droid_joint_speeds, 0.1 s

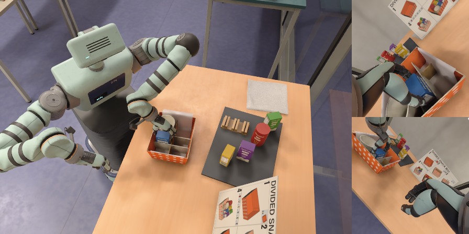R joints 83 89 -31 120 128 -90 43, 499 -222 192, 0 0 -100, 77 64 0, 14, tips 13 26 104, 17 53 105, 4 53 105. L joints 141 45 -102 119 123 -107 170, 486 61 95, 0 0 -100, -80 -60 0, 53, tips 13 -3 105, 18 -69 105, 4 -69 105. Torso joints 103. Base. Camera 957 -244 1023, -45 35 -82, 64 77 -2

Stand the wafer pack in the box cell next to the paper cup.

[-0.01, 0.01, 0.01, 0.00, 0.00, 0.01, -0.01, 0.82, 0.000, 0.000, 0.000, 0.000, 0.000, 0.000, 0.000, 0.000, 0.000, -0.05, -0.05, -0.03, 0.01, -0.07, 0.03, 0.05, 0.52, -0.007, 0.032, 0.001, 0.002, -0.021, 0.005, 0.000, 0.000, 0.000, 0.000, 0.000, 0.000, 0.00]
